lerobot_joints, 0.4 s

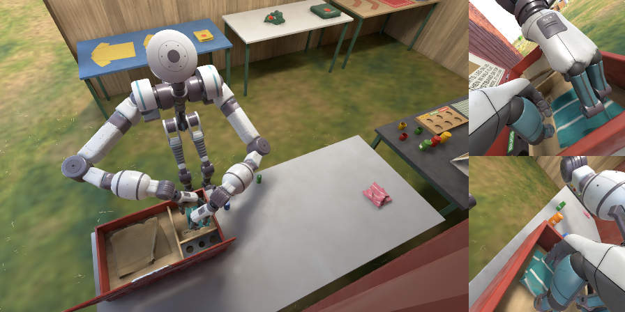R joints 93 58 -88 119 78 -49 -35, 595 -139 62, 22 -10 -97, 2 99 -10, 75, tips 21 10 153, 31 105 155, 5 106 154. L joints 77 22 -61 91 73 -66 -37, 701 -112 63, 10 -4 -99, 0 100 -4, 16, tips 22 -40 153, 30 -77 154, 6 -77 155. Torso joints 470. Base. Camera 1276 -154 1369, -57 24 -78, 38 92 0
{"right_j1.pos": 92.8, "right_j2.pos": 57.9, "right_j3.pos": -88.0, "right_j4.pos": 118.5, "right_j5.pos": 78.2, "right_j6.pos": -48.6, "right_j7.pos": -34.7, "right_grip.pos": 63, "right_thumb_x.pos": 21.3, "right_thumb_y.pos": 10.2, "right_thumb_z.pos": 153.5, "right_index_x.pos": 31.2, "right_index_y.pos": 105.0, "right_index_z.pos": 155.2, "right_middle_x.pos": 5.5, "right_middle_y.pos": 106.3, "right_middle_z.pos": 154.4, "left_j1.pos": 76.7, "left_j2.pos": 21.9, "left_j3.pos": -60.6, "left_j4.pos": 91.5, "left_j5.pos": 73.0, "left_j6.pos": -66.3, "left_j7.pos": -37.3, "left_grip.pos": 14, "left_thumb_x.pos": 21.5, "left_thumb_y.pos": -40.2, "left_thumb_z.pos": 152.9, "left_index_x.pos": 30.0, "left_index_y.pos": -76.7, "left_index_z.pos": 154.3, "left_middle_x.pos": 6.0, "left_middle_y.pos": -77.1, "left_middle_z.pos": 154.5, "t1.pos": 469.6, "forward.pos": 0.0, "left.pos": 0.0, "turn_left.pos": 0.0}

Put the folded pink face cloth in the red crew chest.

{"right_j1.pos": 95.7, "right_j2.pos": 59.0, "right_j3.pos": -85.9, "right_j4.pos": 120.9, "right_j5.pos": 81.3, "right_j6.pos": -52.1, "right_j7.pos": -33.9, "right_grip.pos": 63, "right_thumb_x.pos": 21.4, "right_thumb_y.pos": 10.3, "right_thumb_z.pos": 153.5, "right_index_x.pos": 30.4, "right_index_y.pos": 105.1, "right_index_z.pos": 154.6, "right_middle_x.pos": 6.2, "right_middle_y.pos": 107.0, "right_middle_z.pos": 155.1, "left_j1.pos": 80.0, "left_j2.pos": 22.9, "left_j3.pos": -58.4, "left_j4.pos": 94.5, "left_j5.pos": 75.4, "left_j6.pos": -70.8, "left_j7.pos": -34.3, "left_grip.pos": 17, "left_thumb_x.pos": 20.9, "left_thumb_y.pos": -38.1, "left_thumb_z.pos": 153.5, "left_index_x.pos": 30.0, "left_index_y.pos": -77.7, "left_index_z.pos": 154.3, "left_middle_x.pos": 6.1, "left_middle_y.pos": -77.3, "left_middle_z.pos": 154.6, "t1.pos": 470.0, "forward.pos": -0.1, "left.pos": 0.2, "turn_left.pos": 0.0}
